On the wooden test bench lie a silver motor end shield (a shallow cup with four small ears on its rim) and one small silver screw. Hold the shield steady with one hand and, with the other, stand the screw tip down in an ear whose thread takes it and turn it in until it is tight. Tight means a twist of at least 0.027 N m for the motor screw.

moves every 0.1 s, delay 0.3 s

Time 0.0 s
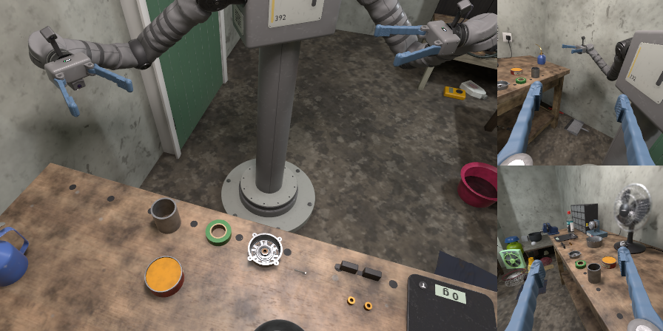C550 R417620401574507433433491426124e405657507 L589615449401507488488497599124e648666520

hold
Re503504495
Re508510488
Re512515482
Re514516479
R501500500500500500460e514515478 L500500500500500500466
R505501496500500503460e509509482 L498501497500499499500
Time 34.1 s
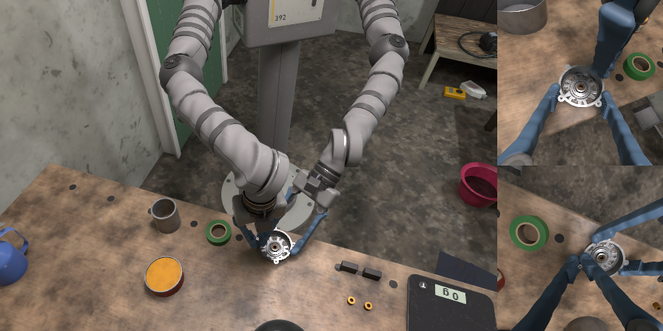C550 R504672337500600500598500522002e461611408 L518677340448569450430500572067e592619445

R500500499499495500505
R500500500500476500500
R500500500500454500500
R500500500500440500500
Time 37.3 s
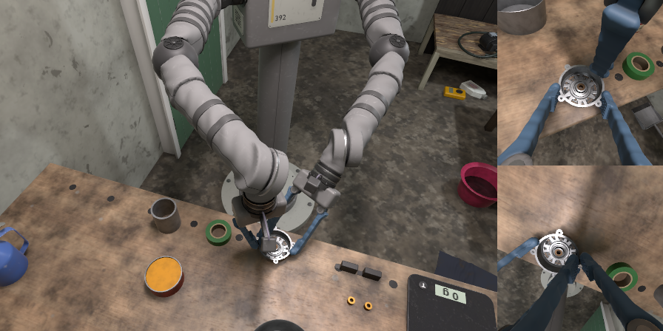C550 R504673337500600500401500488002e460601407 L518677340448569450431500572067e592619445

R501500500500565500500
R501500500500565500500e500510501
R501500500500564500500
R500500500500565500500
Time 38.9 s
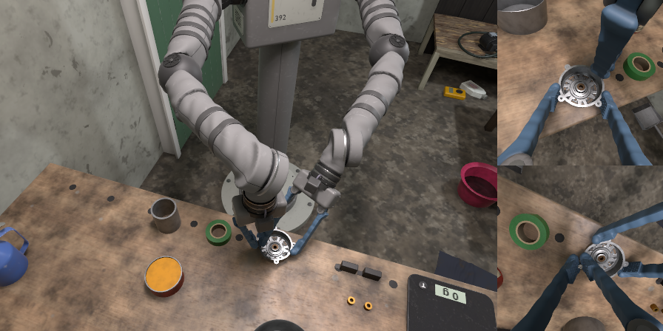C550 R504673337500600500597500523002e461611408 L518677340449569450430500572067e592619445

hold
R500500500500499500510
R500500500500495500505
R500500500500476500500
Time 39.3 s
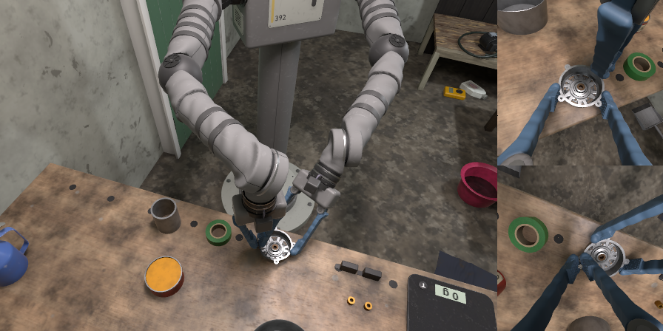C550 R504673337500600500598500521002e461611408 L518677340449569449430500572067e592619445

R500500499500455500500
R500500499500441500500
R500500500500436500500
R500499500500435500500
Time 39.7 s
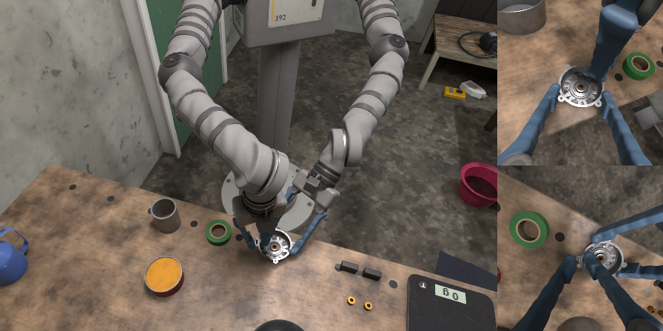C550 R505673337500600500589500546016e461610408 L518677340448569450431500572067e592619445

R500500500500435500500
R500500500500436500500
R500500500500436499500
R500500500500435499500
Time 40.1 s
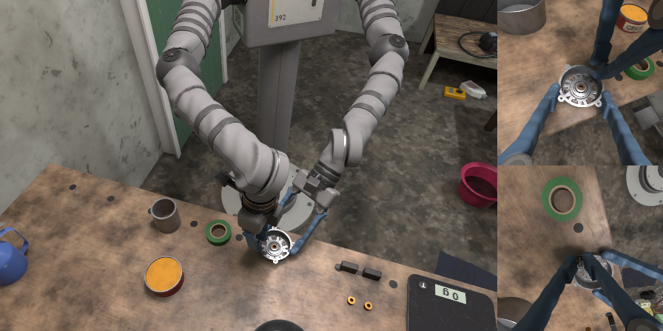C550 R505673337500600500528500596011e460607407 L518677340448569450431500572067e592619445

R500500500500435500500
R500500500500435500500e500497500
R500500500500436500500
R500500500500436500500
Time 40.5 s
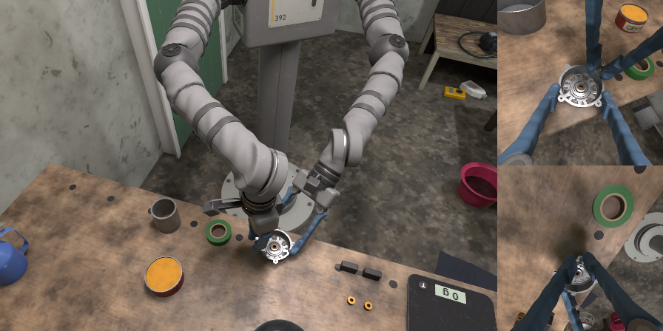C550 R504673337500600500449500586011e460604407 L518677340448569450431500572067e592619445

R500500500500436500500
R501500500500435500500
R500500500500435500500
R500500500500435500500
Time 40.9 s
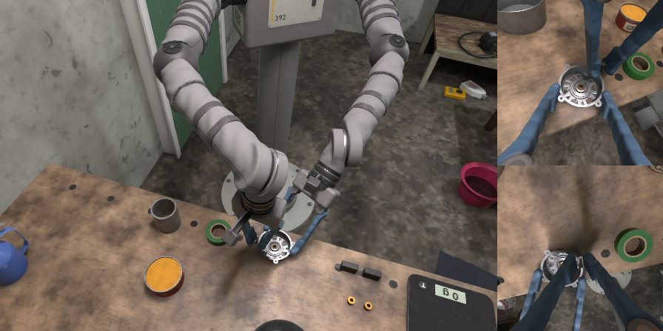C550 R505673337500600500403500522011e460602407 L518677340448569450431500572067e592619445

R500499500500436500500
R500499499500436499500
R500500500500439500489
R500501500500457500500
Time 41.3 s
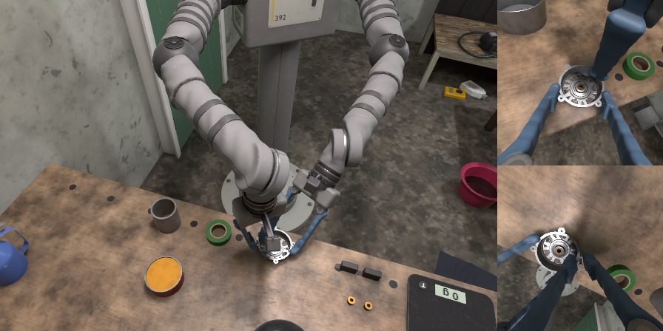C550 R505673337500600500417500444011e460600407 L518677340448569450431500572067e592619445

R500500500500482500500
R500500500500517500500
R500500500500543500500
R500500500500559500500
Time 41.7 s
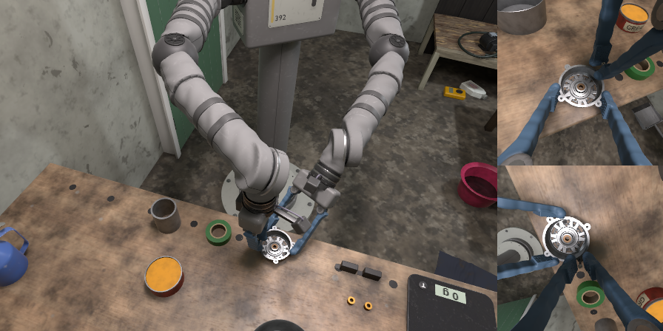C550 R505673337500600500460500408011e460599407 L518677340448569450431500572067e592619445

R500500500500564500500
R500500500500565500500
R500500500500565500500
R500500500500565500500e499509501
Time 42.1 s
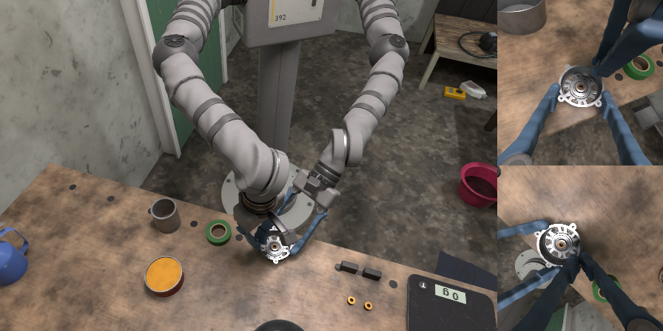C550 R505673337500600500414500450002e460600407 L518677340448569450431500572067e592619445

R501500500500565500500
R501500500500565500500
R501500500500564500500
R501500500500564500500
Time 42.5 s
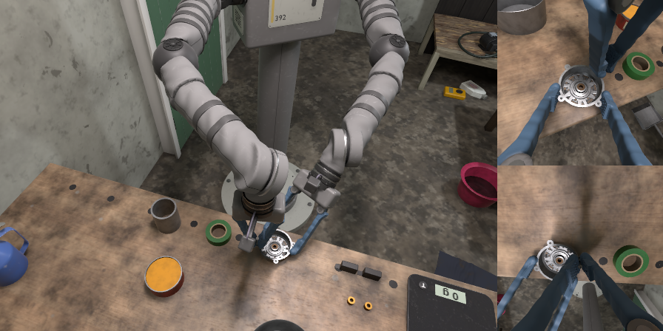C550 R504673337500600500404500529002e460602407 L518677340448569450431500572067e592619445

R501500500500565500500
R501500500500565500500
R501500500500565500500
R501500500500565500500
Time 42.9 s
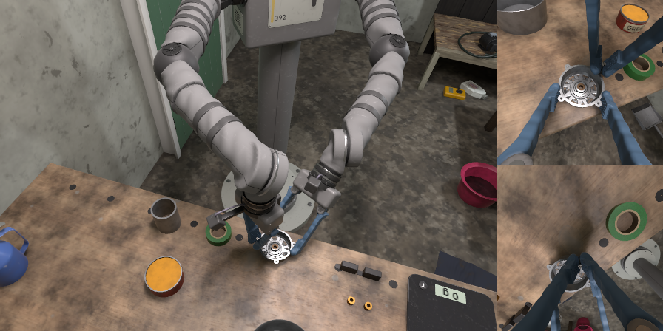C550 R504673337500600500456500590002e460605407 L518677340448569450430500572067e592619445

R501500500500565500500
R501500500500564500500
R501500500500564500500
R501500500500565500500
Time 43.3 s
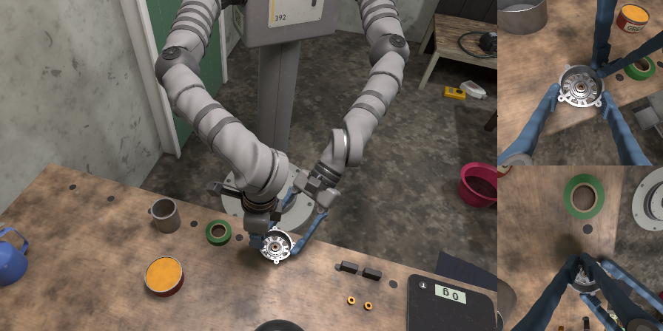C550 R504673337500600500536500593002e460607408 L518677340448569450430500572067e592619445

R501500500500561500500e502511501
R500500499499542500500
hold
R500500499500506500500
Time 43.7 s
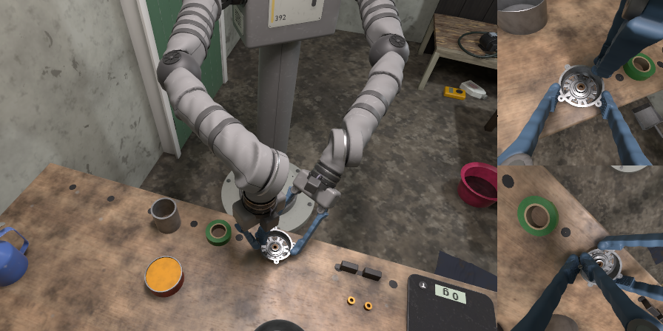C550 R504673337500600500592500539002e461610408 L518677340448569450430500572067e592619445

hold
hold
R500500499500499500510
R500500499499495500505
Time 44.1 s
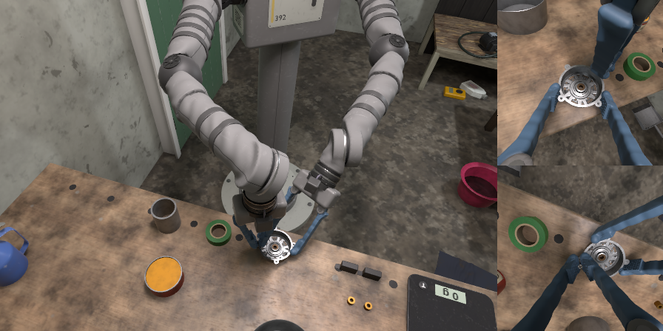C550 R504673337500600500598500521002e461611408 L518677340449569449430500572067e592619445

R500500499499476500500
R500500500500455500500
R500500500500440500500
R500500500500435500500
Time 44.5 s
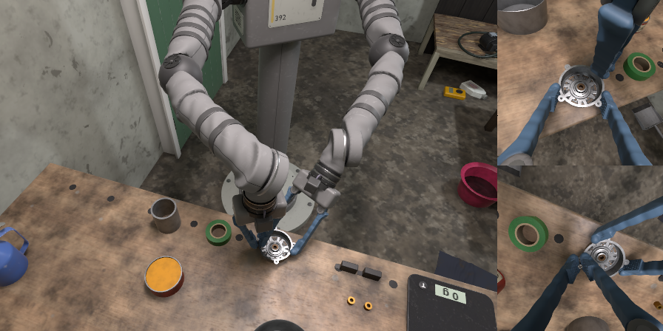C550 R504673337500600500595500530002e460611408 L518677340449569449430500572067e592619445

R500500500500435500500
R500500499500435500500
R500500500500436500500
R500500500500436500500
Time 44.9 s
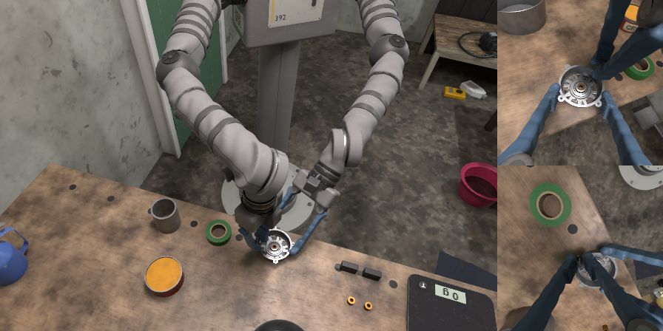C550 R505673337500600499547500588011e460608408 L518677340448569450431500572067e592619445

R500499500500436500500
R500500500500435500500
R500500500500435500500
R500500500500435500500
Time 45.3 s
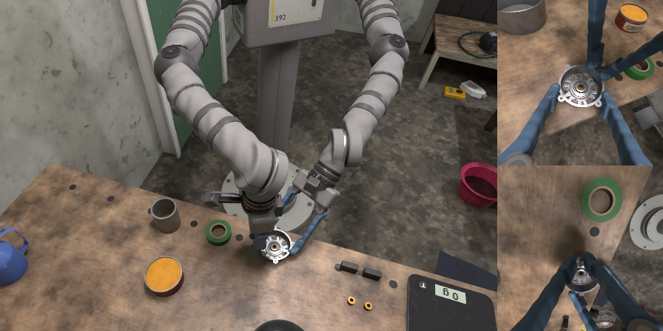C550 R505673337500600500468500595011e459605407 L518677340448569450431500572067e592619445

R500500500500436500500
R500500499500436500500
R500500500500435500500
R500500500500435500500
